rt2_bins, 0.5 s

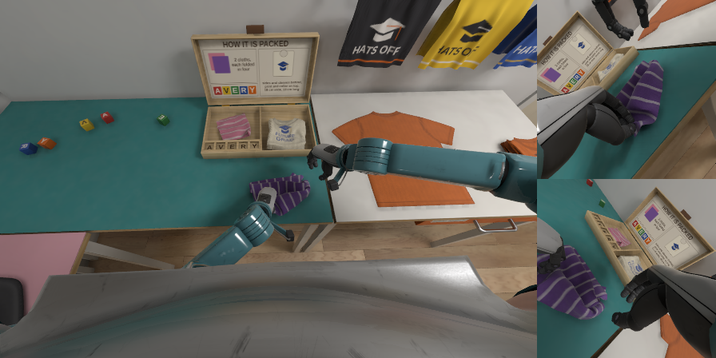R 431 -170 883, 0 0 -100, 91 42 0, 31, tips 15 24 124, 21 70 125, 4 70 125. L 352 -15 793, 8 -2 -100, -98 19 -8, 0, tips 16 -43 121, 21 -56 123, 4 -58 123. Base. Head -3 61. Camera 110 -3 1420, 49 -2 -87, -4 -100 0

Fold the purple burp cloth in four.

0 128 128 128 128 128 128 172 128 128 128 128 128 128 128 128 128 129 128 129 128 128 128 255 129 125 127 128 130 127 128 130 128 128 128 128 128 128
